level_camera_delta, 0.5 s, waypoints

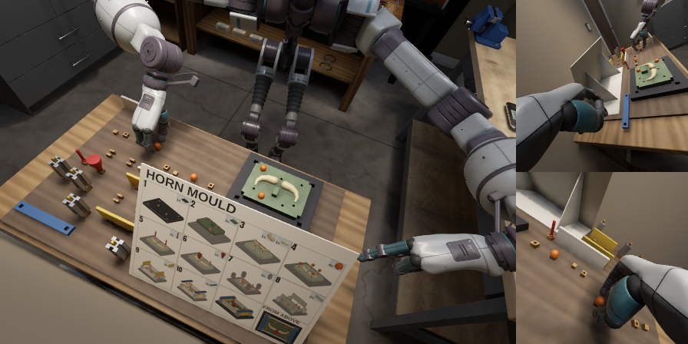R -232 652 521, -2 100 -3, -39 -4 -92, 16, tips 21 32 153, 23 84 155, 9 54 92. L 372 540 148, -14 99 0, 98 14 10, 0, tips 44 -96 117, 40 -136 150, 8 -50 80. Base. Camera 1494, 11 82 56, 99 -13 0

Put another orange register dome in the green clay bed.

R500500500500500500487t500508500i501489500m500500500 L500500500t500500500i500501500m500500500 B500500500
